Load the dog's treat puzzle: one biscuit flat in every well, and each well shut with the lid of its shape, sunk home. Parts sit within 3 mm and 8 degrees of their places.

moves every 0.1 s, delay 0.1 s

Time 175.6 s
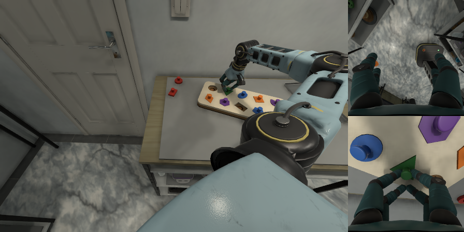C551 R571623399497598517401500484012t519486631i519515631m481508629r481493629e592551317 L367577217500600500572500569112t519566631i519434631m481434631r481566631e399546152 E457551

Rt500493500i500507500m500509501r500491501
Rt500492500i500507500m500509502r500490502
R501499499t500493500i500502500m500508502r500492502
Rt500493500i500501500m500507501r500493501
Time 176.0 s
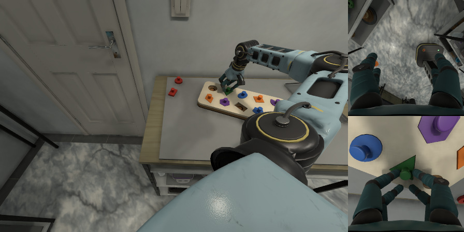C551 R571623398497598517401500484027t519479631i519522631m481516630r481484630e593551317 L367577217500600500572500569112t519566631i519434631m481434631r481566631e399546152 E457551

R501495499m500505501r500495501
R501490499t500499500
R500483499t500502500
R498478500t500503500
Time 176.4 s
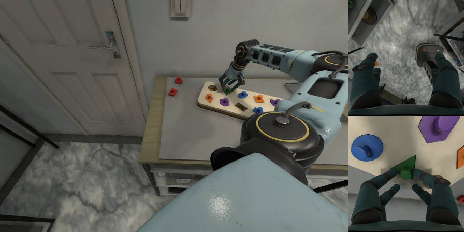C551 R571622398497598517401500485032t519474631i519522631m481522631r481478631e593551317 L367577217500600500572500569112t519566631i519434631m481434631r481566631e399546152 E457551

R487477505502500500500
R474478512503500501500
R456484520505500501500
R442490526507500501500
